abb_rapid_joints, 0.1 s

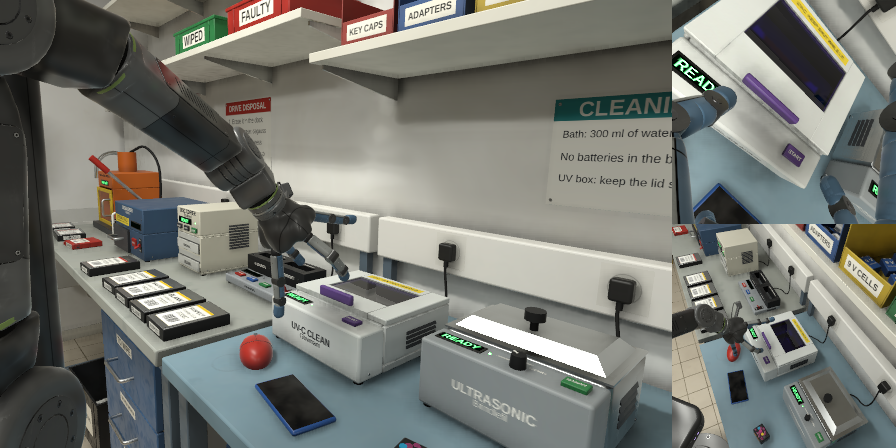R joints -93 -6 -19 119 142 -35 -35, 243 457 183, 47 47 -75, 70 -71 0, 105, tips 0 -61 147, 108 0 135, 0 60 147, -108 0 135. Camera 317 -290 385, -6 98 -17, 100 7 2
MoveAbsJ [-93.2,-5.8,-19.2,118.9,141.6,-34.6,-35.2], vmax, fine, tool0;
g_MoveTo 105.0;
Set_thumb [0.0,-60.7,147.0];
Set_index [107.8,0.0,135.0];
Set_middle [0.0,60.3,147.1];
Set_ring [-107.8,0.0,135.0];

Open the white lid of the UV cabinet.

MoveAbsJ [-93.2,-2.6,-20.4,116.1,146.2,-34.6,-39.3], vmax, fine, tool0;
g_MoveTo 105.4;
Set_index [114.8,0.0,129.0];
Set_middle [0.0,60.6,147.1];
Set_ring [-114.8,0.0,129.0];
